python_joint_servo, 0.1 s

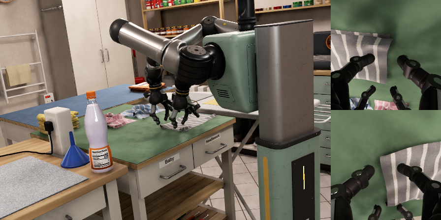R joints 113 -20 -123 68 -64 35 -105, 519 127 904, 0 -8 -100, 24 -97 8, 33, tips 0 -26 145, 23 103 129, 0 25 147, -23 102 129. L joints 116 21 -117 137 -68 -12 125, 409 100 899, 30 0 -95, -22 97 -7, 33, tips 0 26 145, 23 -103 129, 0 -24 146, -23 -102 130. Torso joints 685. Base. Camera -897 941 1347, 84 -50 -24, -53 -84 -10
right.servo_j([1.966, -0.354, -2.149, 1.184, -1.114, 0.602, -1.840])
right.gripper.move(0.033)
right.move_thumb(0.000, -0.026, 0.145)
right.move_index(0.023, 0.103, 0.129)
right.move_middle(0.000, 0.025, 0.147)
right.move_ring(-0.023, 0.102, 0.129)
left.servo_j([2.022, 0.370, -2.044, 2.396, -1.185, -0.207, 2.187])
left.gripper.move(0.033)
left.move_thumb(0.000, 0.026, 0.145)
left.move_index(0.023, -0.103, 0.129)
left.move_middle(0.000, -0.024, 0.146)
left.move_ring(-0.023, -0.102, 0.130)
torso.move(0.685)
base.move(0.000, 0.000, 0.000)

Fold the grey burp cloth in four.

right.servo_j([1.934, -0.345, -2.124, 1.191, -1.133, 0.547, -1.859])
right.gripper.move(0.034)
right.move_middle(0.000, 0.025, 0.146)
left.servo_j([2.004, 0.340, -2.058, 2.395, -1.191, -0.258, 2.226])
left.move_middle(0.000, -0.025, 0.146)
left.move_ring(-0.023, -0.103, 0.129)
